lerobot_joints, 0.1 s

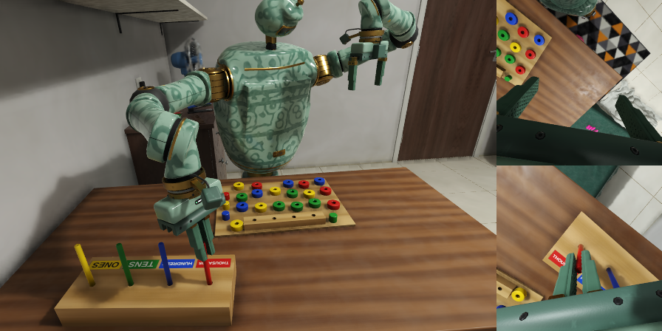R joints 103 54 -90 56 -117 99 -51, 607 -483 133, 13 7 -99, 38 -92 -2, 9. L joints 131 43 -84 118 -105 128 -147, 381 167 326, 0 0 -100, 0 100 0, 110. Torso joints 217. Camera 996 -588 477, -81 42 -42, 48 87 -5
{"right_j1.pos": 102.7, "right_j2.pos": 54.4, "right_j3.pos": -89.8, "right_j4.pos": 56.3, "right_j5.pos": -116.7, "right_j6.pos": 99.2, "right_j7.pos": -51.1, "right_grip.pos": 8, "left_j1.pos": 131.3, "left_j2.pos": 43.4, "left_j3.pos": -84.0, "left_j4.pos": 117.7, "left_j5.pos": -105.1, "left_j6.pos": 128.0, "left_j7.pos": -146.7, "left_grip.pos": 100, "t1.pos": 216.9}

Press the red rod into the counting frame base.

{"right_j1.pos": 102.6, "right_j2.pos": 54.2, "right_j3.pos": -89.8, "right_j4.pos": 55.7, "right_j5.pos": -116.4, "right_j6.pos": 99.5, "right_j7.pos": -51.7, "right_grip.pos": 0, "left_j1.pos": 131.3, "left_j2.pos": 43.3, "left_j3.pos": -84.0, "left_j4.pos": 117.7, "left_j5.pos": -105.1, "left_j6.pos": 128.0, "left_j7.pos": -146.7, "left_grip.pos": 100, "t1.pos": 216.8}
